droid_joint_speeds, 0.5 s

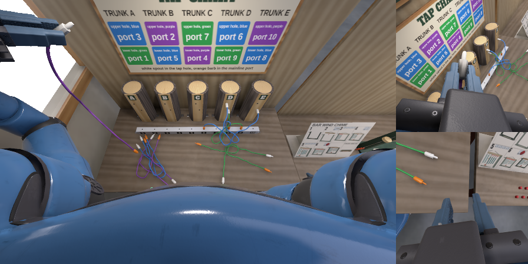R joints 86 -5 130 30 -106 -90, 210 -549 1093, 50 -22 -84, 20 -91 36, 36. L joints 51 64 132 104 -111 -11, 403 296 1593, 63 -66 -40, -77 -47 -43, 15. Torso joints 831. Base. Head 0 62. Camera 95 1 1738, 47 0 -88, 0 -100 0

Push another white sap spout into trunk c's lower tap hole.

[0.00, 0.00, 0.00, 0.00, 0.00, 0.00, 0.62, -0.34, -0.03, 0.20, 0.05, -0.05, 0.47, 0.99, 0.000, 0.000, 0.000, 0.000, 0.00, 0.00]
